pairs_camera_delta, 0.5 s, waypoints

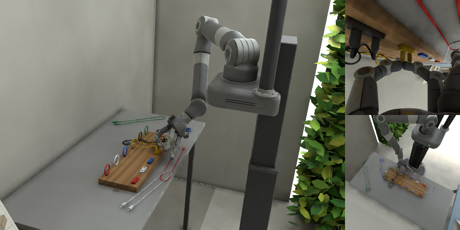R -74 142 1756, -73 67 -12, 46 35 -82, 0, tips 0 -12 159, 30 116 164, 0 8 161, -30 115 164. Base. Camera 851, 6 -93 -37

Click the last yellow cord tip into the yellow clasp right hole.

position x=+0 y=+3 z=+1 grip=+18 thumb thumb_x=+0 thumb_y=-11 thumb_z=-1 index index_x=+0 index_y=+8 index_z=-7 middle middle_x=+0 middle_y=+12 middle_z=-2 ring ring_x=+0 ring_y=+8 ring_z=-6 | base forward=+0 left=+0 turn_left=+0.0
